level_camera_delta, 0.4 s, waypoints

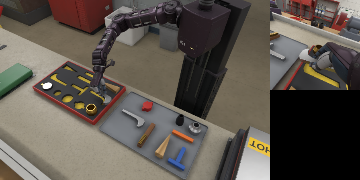R -169 769 695, 33 88 -33, -53 -11 -84, 6, tips 12 26 105, 13 52 106, 6 37 56, -8 35 50, -18 34 45. Base. Camera 849, 0 73 69, 100 0 0

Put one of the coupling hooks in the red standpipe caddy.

R480517525499499503494t501507498i501493498m500500500r500500500l500500500 B500500500
